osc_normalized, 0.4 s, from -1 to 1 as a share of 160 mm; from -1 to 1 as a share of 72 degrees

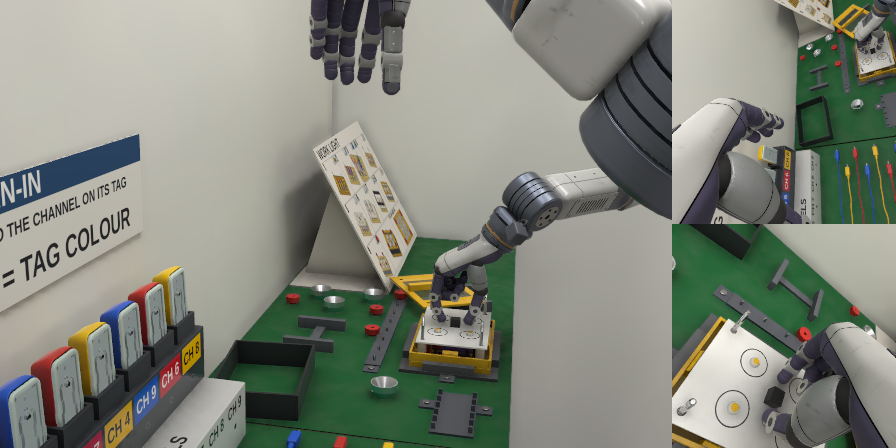R 381 -229 63, 1 0 -100, 100 -2 1, 15, tips 15 26 124, 15 68 126, 7 43 74, -10 41 66, -22 39 59. L 440 270 479, 0 0 -100, -42 91 0, 96, tips 15 12 123, 21 -106 124, 4 -106 125, -13 -107 122, -28 -104 102. Base. Camera 307 1038 538, 20 -95 -25, -98 -22 2

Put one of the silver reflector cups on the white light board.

[0.040, 0.085, 0.328, 0.004, -0.001, 0.020, 0.37, 0.000, -0.022, 0.000, 0.000, 0.022, 0.000, 0.000, 0.000, 0.000, 0.000, 0.000, 0.000, 0.000, 0.000, 0.000, 0.000, 0.000, 0.000, 0.000, 0.000, 0.000, -1.00, 0.000, 0.000, 0.000, 0.000, 0.000, 0.000, 0.000, 0.000, 0.000, 0.000, 0.000, 0.000, 0.000, 0.000, 0.000, 0.000, 0.000, 0.000]
